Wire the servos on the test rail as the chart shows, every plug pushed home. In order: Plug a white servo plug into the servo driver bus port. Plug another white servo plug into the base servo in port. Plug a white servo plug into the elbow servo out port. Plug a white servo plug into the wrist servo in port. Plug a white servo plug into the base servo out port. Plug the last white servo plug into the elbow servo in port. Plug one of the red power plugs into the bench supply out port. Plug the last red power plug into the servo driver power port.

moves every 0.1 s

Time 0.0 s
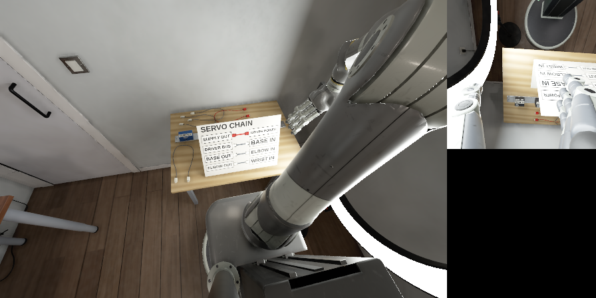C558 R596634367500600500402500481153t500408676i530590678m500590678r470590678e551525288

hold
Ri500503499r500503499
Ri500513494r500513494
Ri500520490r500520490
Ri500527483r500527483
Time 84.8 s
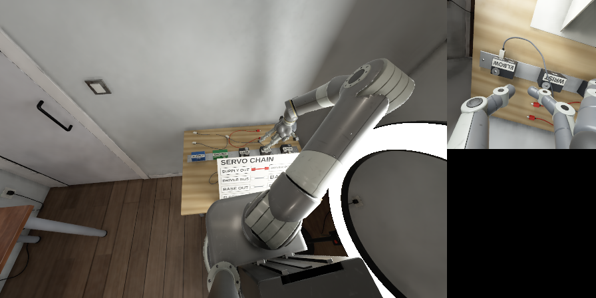C558 R586708395506600503406507468024t500475676i530625657m500523678r470625657e587563328

R451508517500492501500e485508519
R451507517499492501500
R451507517499492501500
R450507517500492501500
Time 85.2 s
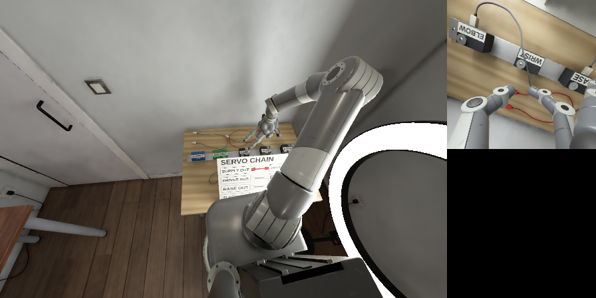C558 R563711403504600503410505456025t500475676i530625657m500523678r470625657e579567337

R451507517500492501500
R451507516499492501500
R451506517500492501500
R450506517500492501500
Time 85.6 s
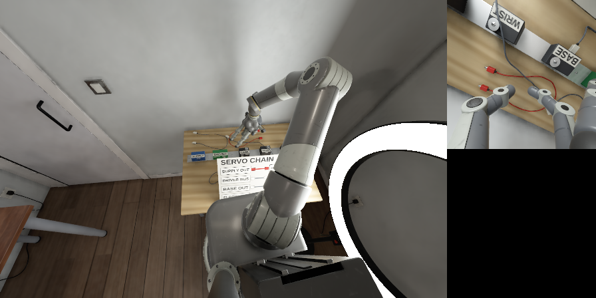C558 R544714409503600502416504446025t500475676i530625657m500523678r470625657e569572346

R451506517499492501500
R451507517499492501500
R452507517500492501500
R455508515500493501500e479520515
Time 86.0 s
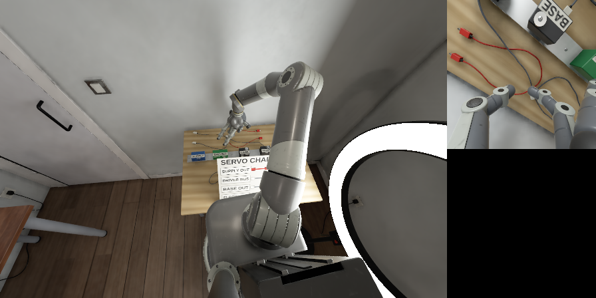C558 R519717418501600501424502435025t500475676i530625657m500523678r470625657e557580354

R460509513499493501500
R469510511500494501500
R477511508500496501500
R487510504500497501500
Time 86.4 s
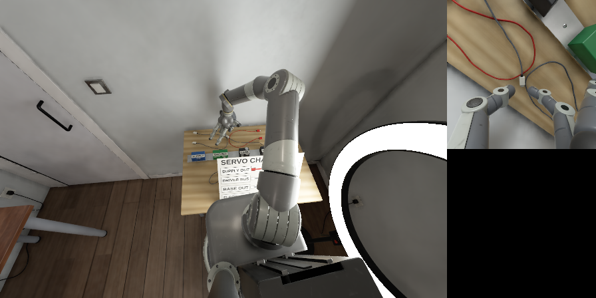C558 R507722422500600499429500429025t500475676i530625657m500523678r470625657e550588360

R494508502
hold
hold
hold
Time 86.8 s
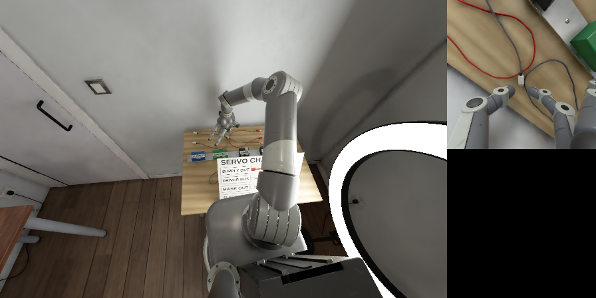C558 R506724422500600500430500429025t500475676i530625657m500523678r470625657e548590360

hold
R500504499500499500500t500501500m500499500
R500509498500497500500
R500512498
